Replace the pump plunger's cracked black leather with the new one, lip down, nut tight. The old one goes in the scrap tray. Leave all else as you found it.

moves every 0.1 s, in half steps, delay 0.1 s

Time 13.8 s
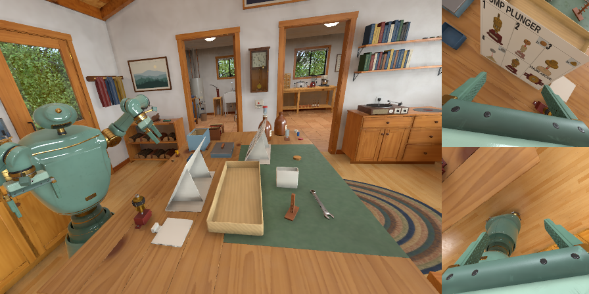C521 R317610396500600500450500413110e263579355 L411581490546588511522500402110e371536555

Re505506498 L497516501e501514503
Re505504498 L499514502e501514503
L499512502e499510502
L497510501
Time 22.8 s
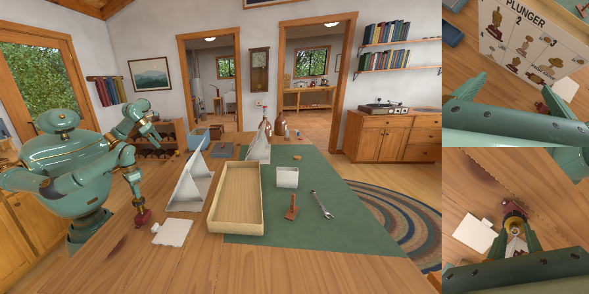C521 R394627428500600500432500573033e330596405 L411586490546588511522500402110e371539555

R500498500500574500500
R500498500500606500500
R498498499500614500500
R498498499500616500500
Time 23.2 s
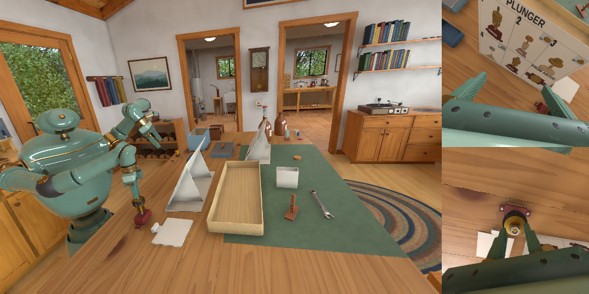C521 R394627428500600500496500600033e329591403 L411586490546588511522500402110e371539555

R497498501500616500500
R497498501500614500500
R500498500500614500500
R500498500500616500500
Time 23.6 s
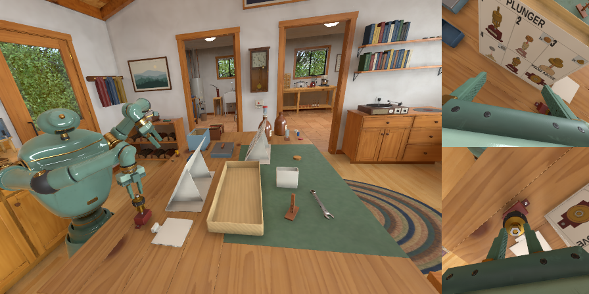C521 R394627429500600500575500566033e328585402 L411586490546588511522500402110e371539555

R498498499500616500500
R498498499500614500500e496468499
R499498502500614500500
R499498502500614500500
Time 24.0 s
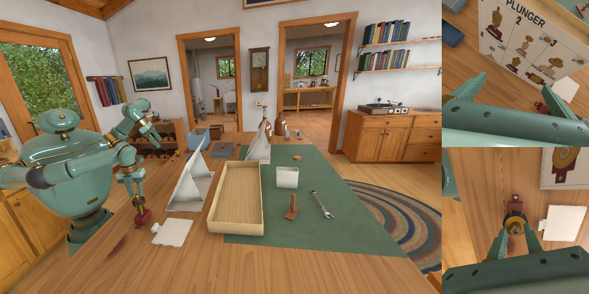C521 R394627428500600500598500483033e327579402 L411586490546588511522500402110e371540555

R497498501500614500500
R498498499500616500500
R498498499500616500500
R499498502500614500500e496468511
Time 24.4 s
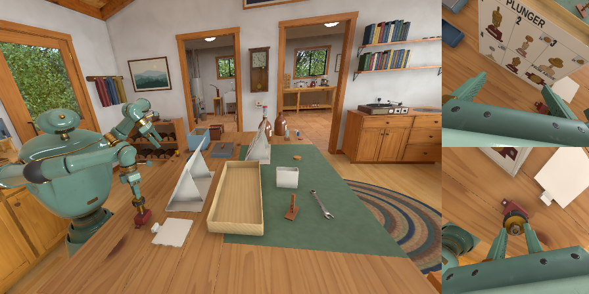C521 R394627428500600500548500412033e327574403 L411586490546588511522500402110e371540555

R499498502500614500500
R498498499500614500500e495486502
R498498499500614500500e499502497
R498498499500616500500e499502497
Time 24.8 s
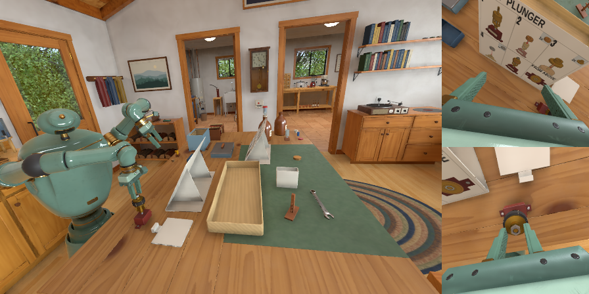C521 R394627429500600500463500407033e326570404 L411586490546588511522500402110e371540555

R500500500500616500500e498500499
R500498500500604500500e496500499
R498498499500584500500
R498498499500560500500e499502497
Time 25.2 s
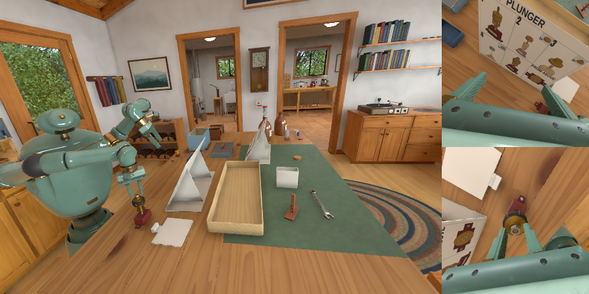C521 R394627428500600500408500460033e326569404 L411586490546588511522500402110e371539555

R499500502500538500500
R500500500500520500467
hold
hold
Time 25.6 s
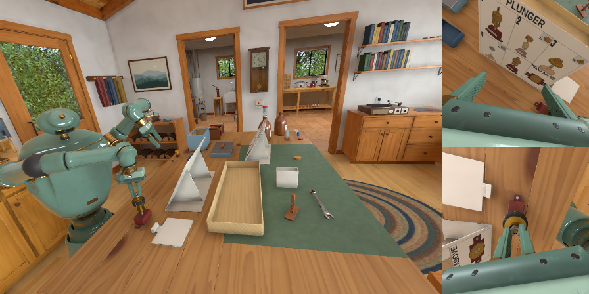C521 R394627428500600500402500478016e326570404 L411586490546588511522501402110e371539555

hold
R497498501501474498500
R497498501501428498500
R497498501501396498500
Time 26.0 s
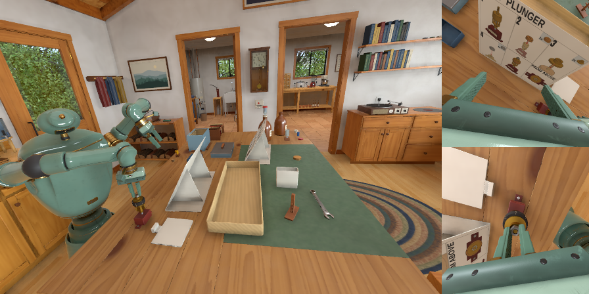C521 R394627428500600500411500454016e326572403 L411586490546588511522500402110e371539555

R497498501500388500500
R497498501500386500500
R497498501500386500500
R497498501500388500500
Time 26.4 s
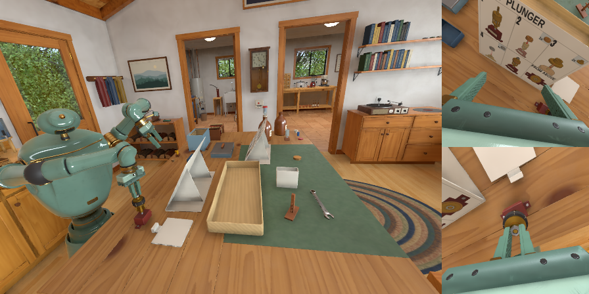C521 R394627428500600500478500402016e327578402 L411586490546588511522500402110e371539555

R497498501500388500500
R497498501500386500500
R497498501500386500500
R497498501500388500500
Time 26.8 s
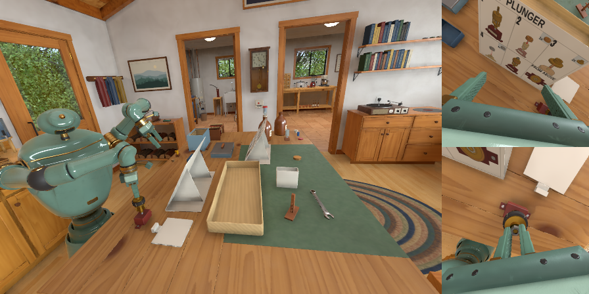C521 R394627428500600500561500421016e328584402 L411586490546588511522500402110e371539555

R497498501500388500500
R497496501500386500500
R497496501500386500500
R497496501500388500500
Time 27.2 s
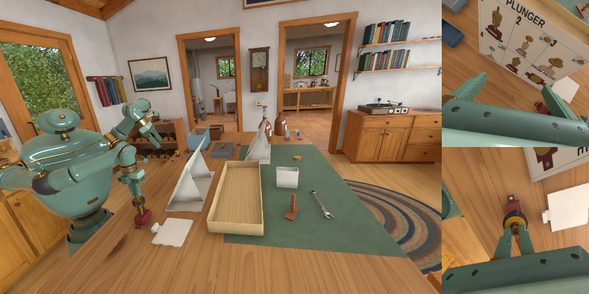C521 R394627428500600500600500496016e329589403 L411586490545588511522501402110e371539555

R497496501500388500500
R497496501500388500500
R497496501500388500500
R499496502500386500500e500506504
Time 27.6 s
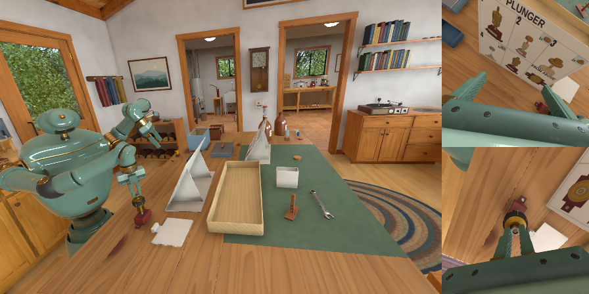C521 R394627428500600500568500573016e329595405 L411586490546588511522501402110e371539555

R499496502500386500500e500498500
R497496501500388500500e501496498
R499496502500388500500e500498500
R499496502500388500500e500496500
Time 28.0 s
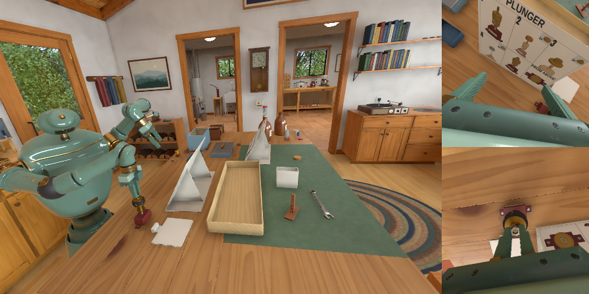C521 R394627428500600500487500599016e329594404 L411586490546588511522501402110e371540555

R499496502500386500500
R499496502500412500500
R499498502500460500500
hold
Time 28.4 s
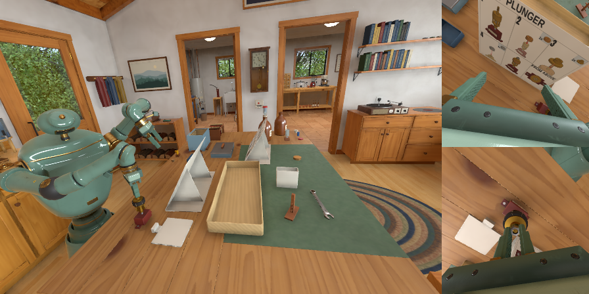C521 R394627428500600500433500574016e330596405 L411586490546588511522500402110e371540555

hold
R499498502500500500517
hold
hold
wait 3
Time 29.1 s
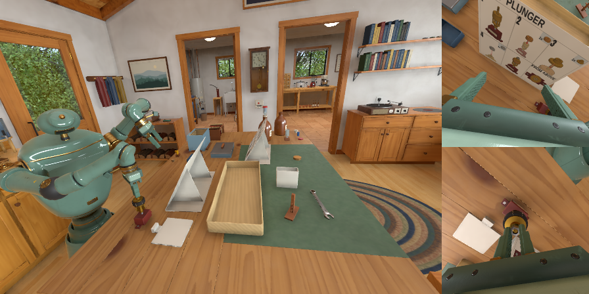C521 R394627428500600500432500574022e330596406 L411586490546588511522501402110e371540555

hold
R498498499
R498498499500508500500
R498498499500550500500
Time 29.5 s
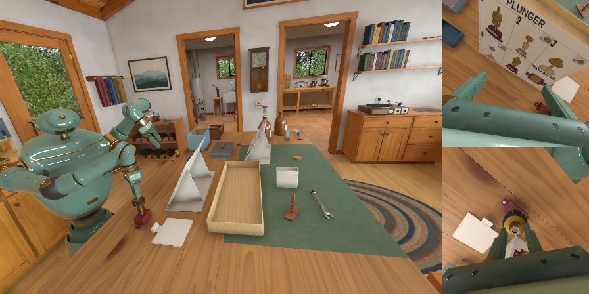C521 R394627429500600500433500574033e330596406 L411586490546588511522500402110e371540555

R498498499500594500500
R498500499500612500500
R498500499500614500500
R499498502500614500500
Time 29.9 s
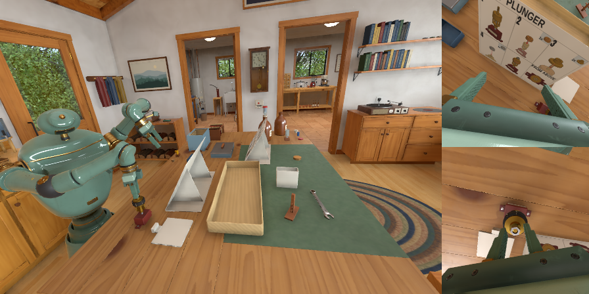C521 R394627428500600500497500600033e329591403 L411586490546588511522500402110e371540555

R499498502500614500500
R498498499500616500500
R498498499500616500500
R500498500500614500500
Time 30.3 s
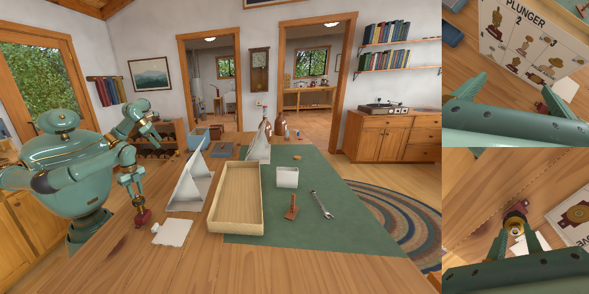C521 R394627428500600500576500566033e328585402 L411586490546588511522500402110e371540555

R499498502500614500500
R498498499500616500500e494468498
R498498499500616500500
R498498499500614500500
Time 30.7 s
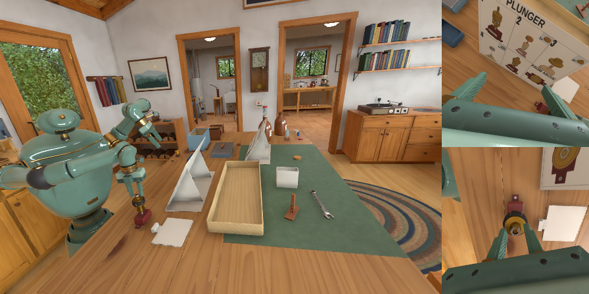C521 R394627428500600500598500482033e327578402 L411586490546588511522500402110e371540555

R497498501500614500500
R499498502500614500500
R499498502500614500500
R498498499500614500500e495470509
